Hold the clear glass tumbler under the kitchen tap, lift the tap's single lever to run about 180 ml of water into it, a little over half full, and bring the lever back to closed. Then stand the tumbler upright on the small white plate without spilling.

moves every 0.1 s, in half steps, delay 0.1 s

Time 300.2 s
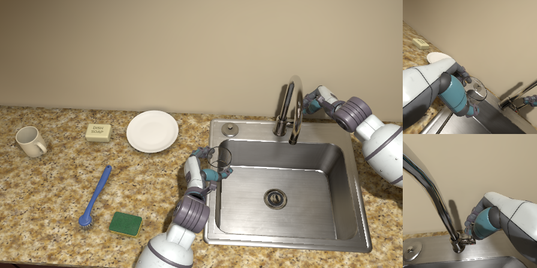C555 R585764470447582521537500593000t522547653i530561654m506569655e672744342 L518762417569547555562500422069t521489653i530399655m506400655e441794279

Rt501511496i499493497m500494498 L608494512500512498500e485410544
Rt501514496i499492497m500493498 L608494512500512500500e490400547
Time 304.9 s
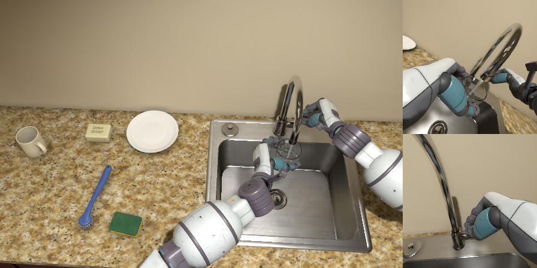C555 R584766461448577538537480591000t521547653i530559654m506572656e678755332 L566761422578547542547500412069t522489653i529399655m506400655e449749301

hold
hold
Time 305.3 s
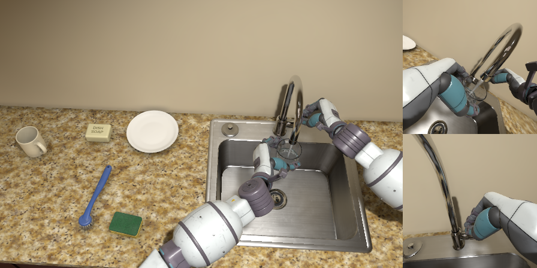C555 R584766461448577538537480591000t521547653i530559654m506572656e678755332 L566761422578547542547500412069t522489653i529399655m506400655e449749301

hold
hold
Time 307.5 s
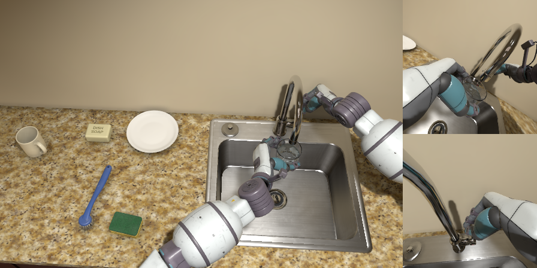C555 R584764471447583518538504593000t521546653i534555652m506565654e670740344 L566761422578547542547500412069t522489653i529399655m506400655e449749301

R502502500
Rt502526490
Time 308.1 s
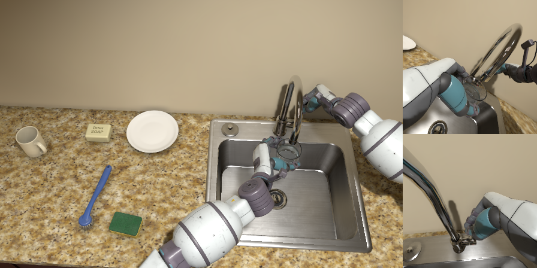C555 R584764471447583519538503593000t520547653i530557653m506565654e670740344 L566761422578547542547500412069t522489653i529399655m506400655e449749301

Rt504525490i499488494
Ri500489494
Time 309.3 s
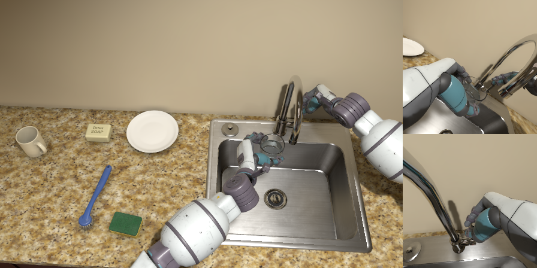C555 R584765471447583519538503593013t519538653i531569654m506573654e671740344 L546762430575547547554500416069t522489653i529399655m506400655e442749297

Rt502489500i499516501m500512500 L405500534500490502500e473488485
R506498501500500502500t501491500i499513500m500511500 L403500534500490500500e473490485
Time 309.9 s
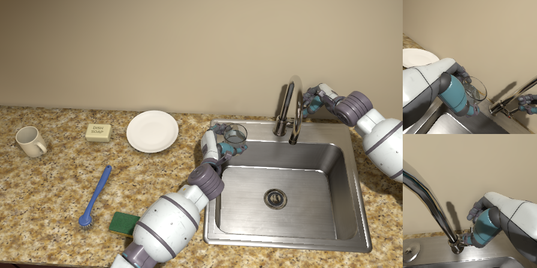C555 R587763471447583518538504593041t521526653i530588655m506588654e671741343 L516762442569548554562500421069t522489653i529399655m506400655e434745293

R528486488 L403500536500490502500e487488493
R531482485 L405500534500492502500e491486496
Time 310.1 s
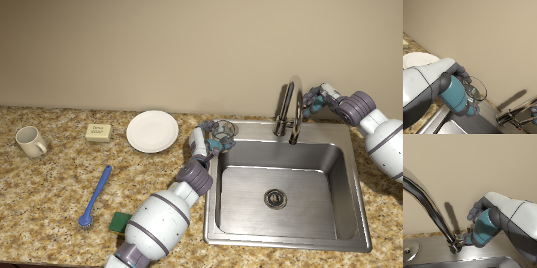C555 R590762470447583518538504592041t521527653i530588655m506588654e672743342 L506763446567548556564500423069t522489653i529399655m506400655e433744292

R534478480 L405500534500492500500e494486499
R537474474 L403500536500490500500e497488497
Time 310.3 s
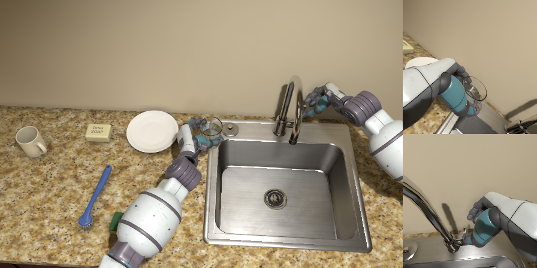C555 R593761469447583518538504592041t521527653i530588655m506588654e674746340 L498763448566548557565500424069t522489653i529399655m506400655e432742292

R539472468 L403498536500490500500e501490502
R540472464 L405500536500490500500e505490503
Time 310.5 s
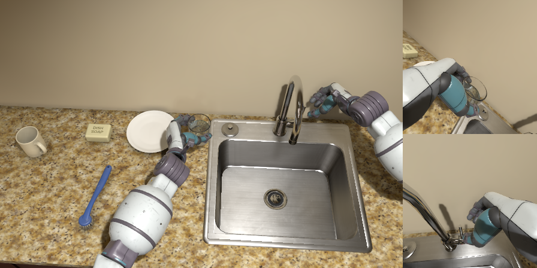C555 R597757465447583518538504592041t521527653i530588655m506588654e675749337 L485763453564548560568500427069t522489653i529399655m506400655e432741292

R538470462 L405500534500490502500e510490509
R535468459 L405500534500490502500e515490514
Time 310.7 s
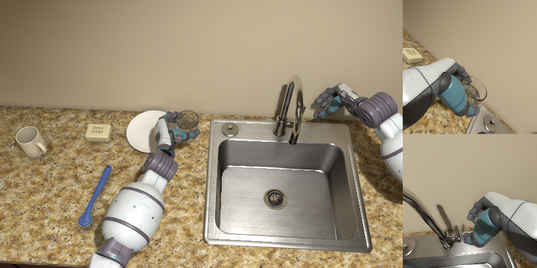C555 R601754461447583518538504592041t521527653i530588655m506588654e677752335 L475763457562548562571500429068t522489653i529399655m506400655e433740293

R533470459 L405500534500492500500e520494517
R528474462 L411506534500494500500e528504519
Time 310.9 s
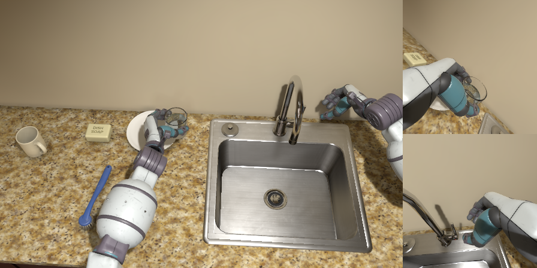C555 R604752458447583518538504592041t521527653i530588655m506588654e678755332 L468764460561549563572500431069t522489653i529399655m506400655e435739294

R523476465 L418512531500494500500e534512521
R518478469 L434520527e540520522
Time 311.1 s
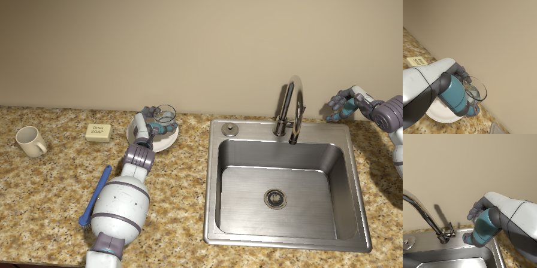C555 R607749454447583518538504592041t521527653i530588655m506588654e679757330 L459764464560549564573499432069t522489653i529399655m506400655e439741296

R517482473 L445526522e542524523
R512484478 L465528516
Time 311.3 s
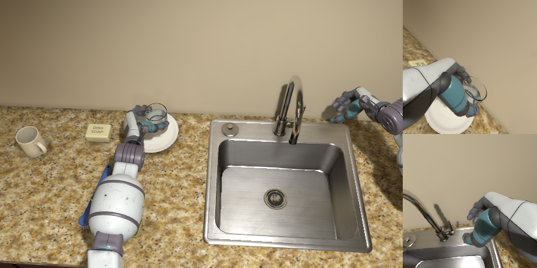C555 R609747451447583518538504592041t521527653i530588655m506588654e679759329 L452767466559549564574499433069t522489653i529399655m506400655e443743298

R511490482 L479532509
R507490487 L491524504
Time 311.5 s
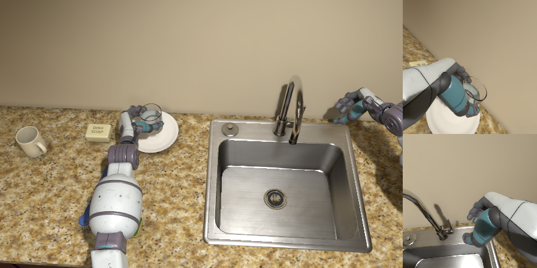C555 R610745448447583518538504592041t521527653i530588655m506588654e679760328 L448771468559549564574499433069t522489653i529399655m506400655e446746300

R504494491 L498518501
R501496494
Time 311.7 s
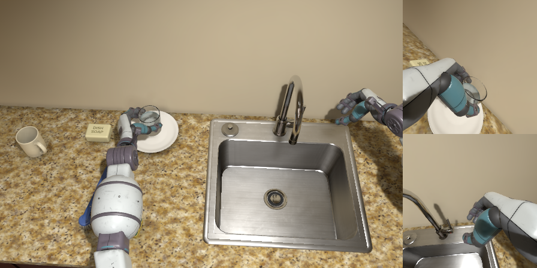C555 R611745448447583518538504592041t521527653i530588655m506588654e679760328 L448773468559549564574499433069t522489653i529399655m506400655e447747300

hold
hold
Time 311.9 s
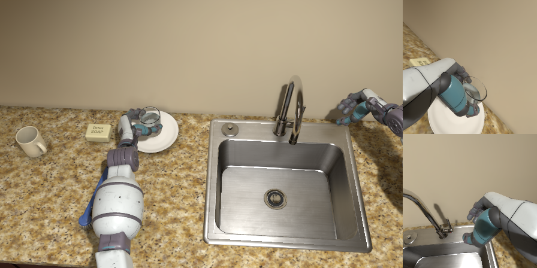C555 R611745447447583518538504592041t521527653i530588655m506588654e679760328 L448774468559549565574499433069t522489653i529399655m506400655e447747300

hold
hold
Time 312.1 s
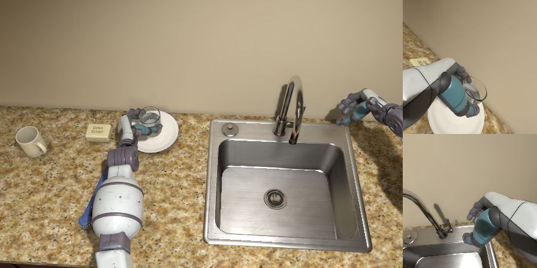C555 R611745447447583518538504592041t521527653i530588655m506588654e679760328 L448774468559549565574499433069t522489653i529399655m506400655e447747300

hold
hold
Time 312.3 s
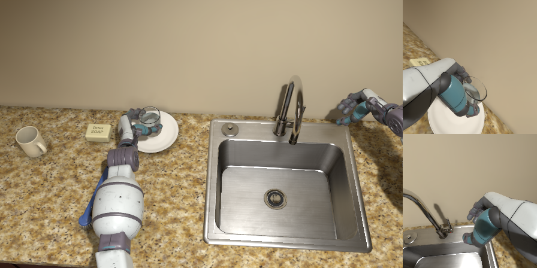C555 R611745447447583518538504593041t521527653i530588655m506588654e679760328 L448774468559549565574499433069t522489653i529399655m506400655e447747300

L499496498
hold
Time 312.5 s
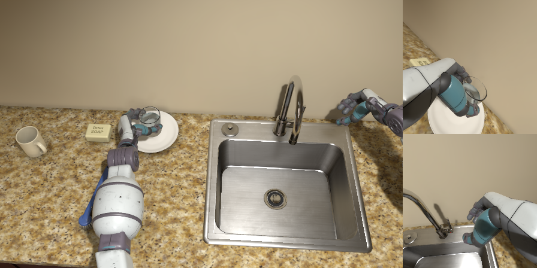C555 R611745447447583518538504593041t521527653i530588655m506588654e679760328 L448774468559549565574499433069t522489653i529399655m506400655e447747300

hold
hold
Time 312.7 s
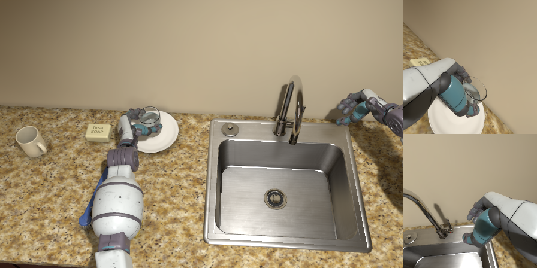C555 R611745447447583518538504593041t521527653i530588655m506588654e679760328 L448774468559549565574499433069t522489653i529399655m506400655e447747300

hold
L500502498
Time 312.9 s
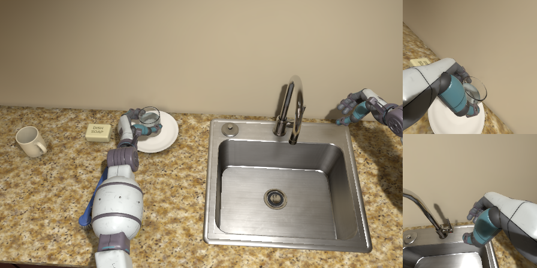C555 R611745447447583518538504593041t521527653i530588655m506588654e679760328 L448774468559549565574499433069t522489653i529399655m506400655e447747300

L500506498
L500510500
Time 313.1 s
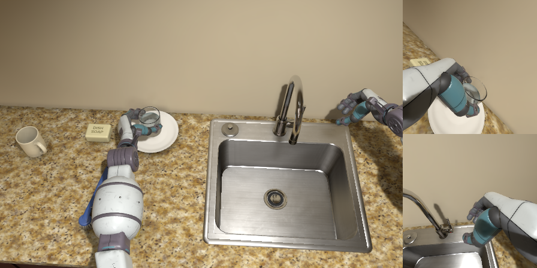C555 R611745447447583518538504593041t521527653i530588655m506588654e679760328 L448774468559549565574499433069t522489653i529399655m506400655e447748300

L500508500
L500508498
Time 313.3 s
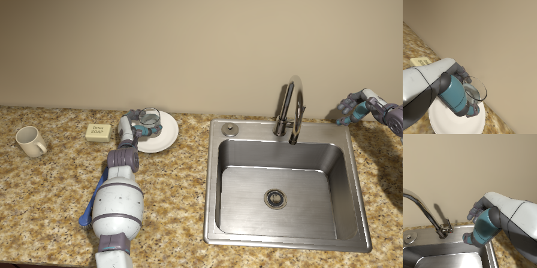C555 R611745447447583518538504593041t521527653i530588655m506588654e679760328 L448776468559549565574499433069t522489653i529399655m506400655e447749300

L500508498
L500510498
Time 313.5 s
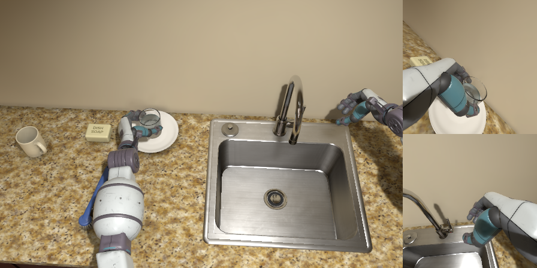C555 R611745447447583518538504593041t521527653i530588655m506588654e679760328 L448777468559549565574499433069t522489653i529399655m506400655e447749300

L500510500t501473497i500518498m500511497
R502500500 L500510500
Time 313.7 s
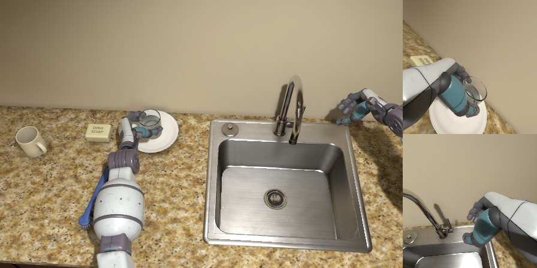C555 R611745447447583518538504593041t521527653i530588655m506588654e679760328 L448778468559549565574499433069t522489653i529399655m506400655e448750300

L500510500
L500510498
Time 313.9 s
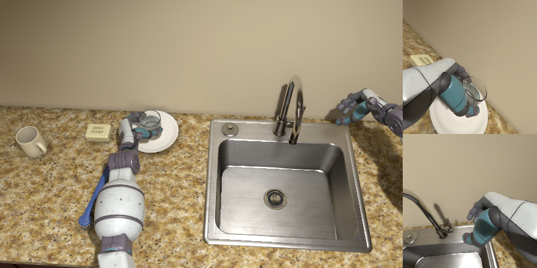C555 R611745448447583518538504593041t521527653i530588655m506588654e679760328 L448779468559548565574499433068t521489653i529400655m505400654e448751301

L500496498
hold
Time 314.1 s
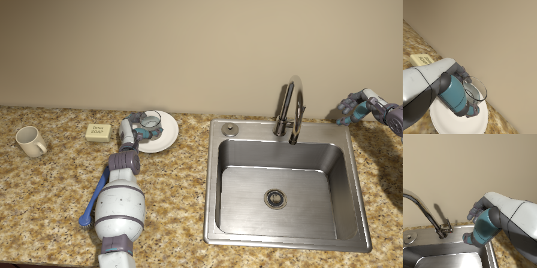C555 R611744447447583518538504593041t521527653i530588655m506588654e679760328 L448779468559548565574500433068t521489653i530400655m506400654e448751300

hold
L500498500
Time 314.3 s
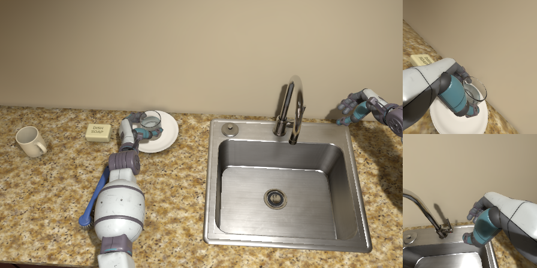C555 R611745448447583518538504593041t521527653i530588655m506588654e679760328 L448779468559549565574499433068t521489653i529400655m505400654e448750300

hold
hold
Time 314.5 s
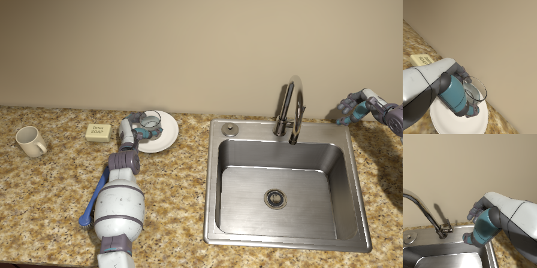C555 R611745447447583518538504593041t521527653i530588655m506588654e679760328 L448779468559549565574499433068t521489653i529400655m505400654e448750301

L500500500t502486499i500509499m500506499
L500502500t501500500i500501500m500501500
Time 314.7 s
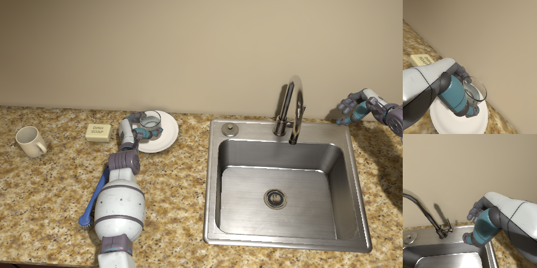C555 R611745447447583518538504593041t521527653i530588655m506588654e679760328 L448779468559549565574499433068t521489653i529400655m505400654e448750301

Lt500501500i500499500m500499500
hold
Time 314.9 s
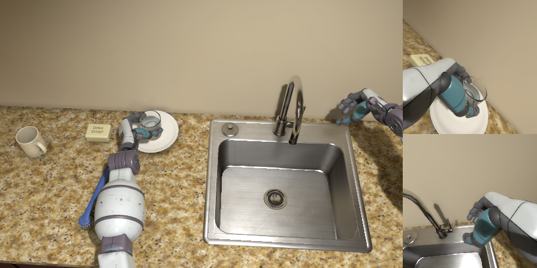C555 R611745447447583518538504593041t521527653i530588655m506588654e679760328 L448779468559548565574500433071t521491653i529399655m505399654e448751301

Lt500499500i500499500m500499500
Lt499500500i500499500m500499500
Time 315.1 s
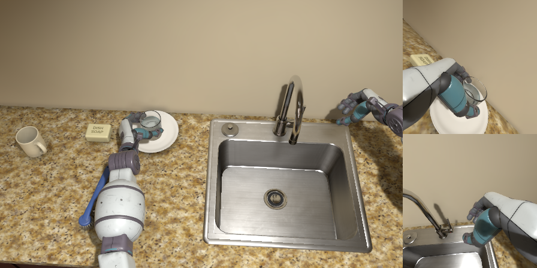C555 R611745447447583518538504593041t521527653i530588655m506588654e679760328 L448779468559548565574500433073t521492653i529398655m505398654e448751301

Lt500504500i500495500m500494500
Lt500508500i500490500m500490500
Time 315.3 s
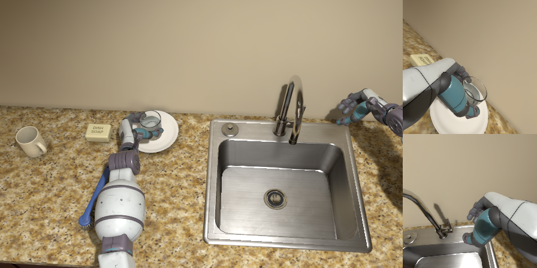C555 R611745447447583518538504593041t521527653i530588655m506588654e679760328 L448779468559549565574499433074t521492653i530397655m505398654e448751301

L493498494t500510500i500488500m500488500
L487492485t501510500i500488500m500488500
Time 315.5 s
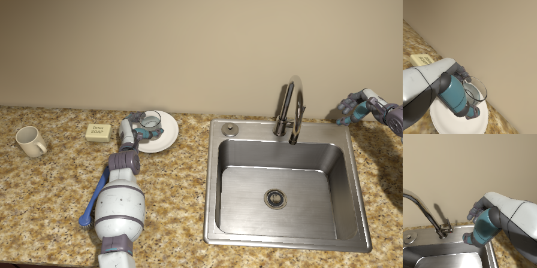C555 R611745447447583518538504593041t521527653i530588655m506588654e679760328 L447779468559549565574499433089t521498653i530388655m505389654e448751300

L472484471t501509500i500490500m501489500
R499498498 L463476458t500506500i500492500m501491500
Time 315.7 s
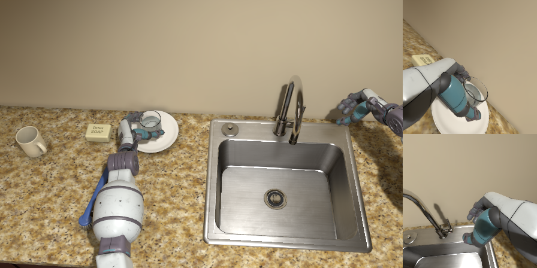C555 R611745448447583518538504593041t521527653i530588655m506588654e679760328 L446778466558549565574500433099t521503653i530383655m505383654e442750297

L452464445
L445452437m500498500e405470435
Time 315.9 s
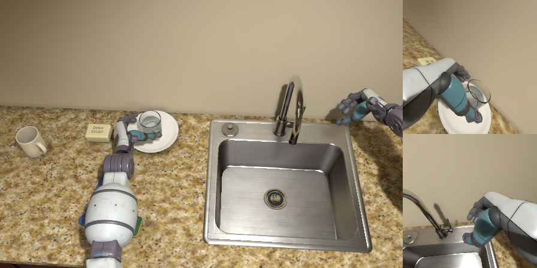C555 R611745447447583518538504593041t521527653i530588655m506588654e679760328 L442775461558549565575500433109t521507653i530377655m506378654e433749292

L442440434e411464435
L447436438e425466438
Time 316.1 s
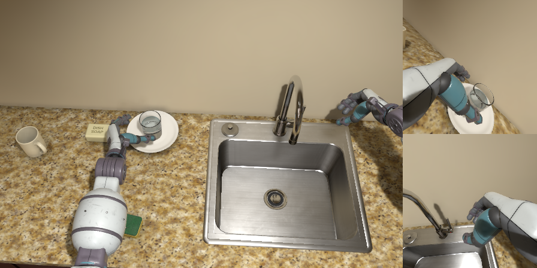C555 R611745447447583518538504593041t521527653i530588655m506588654e679760328 L436770455558549565575500434111t521508653i530377655m506377654e423745285

L457440448500502500500e443472449
L466452461e459478459
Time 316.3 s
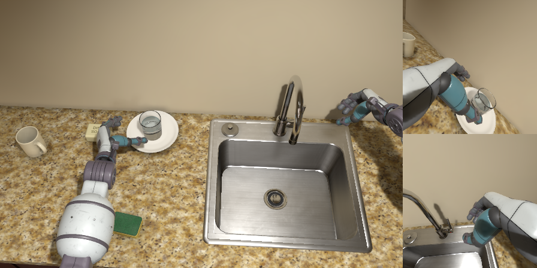C555 R611744447447583518538504593041t521527653i530588655m506588654e679760328 L429762448558548565575500434111t521508653i530377655m506377654e417741279

L477464476
L487478485
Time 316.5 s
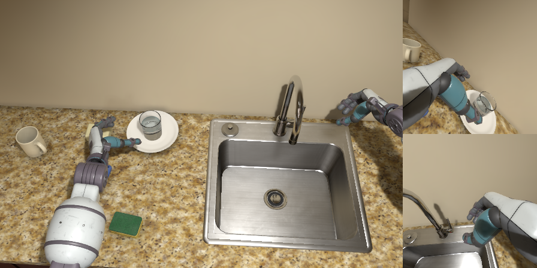C555 R611744447447583518538504593041t521527653i530588655m506588654e679760328 L427759445558548565575500433111t521508653i530377655m506377654e414740276

L496490493
L499496498
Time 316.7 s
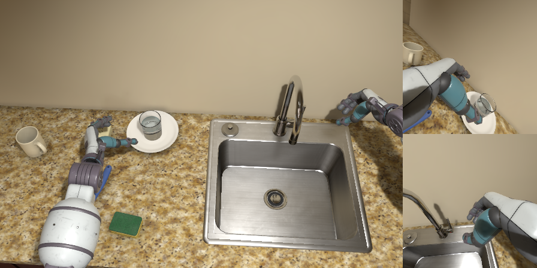C555 R611745447447583518538504593041t521527653i530588655m506588654e679760328 L426757444559549565574500433111t521508653i530377655m506377654e413739275

hold
hold
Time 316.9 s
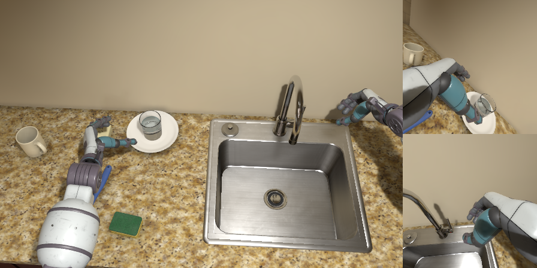C555 R611744447447583518538504593041t521527653i530588655m506588654e679760328 L426756444559548565574500433111t521508653i530377655m506377654e413739275

hold
hold
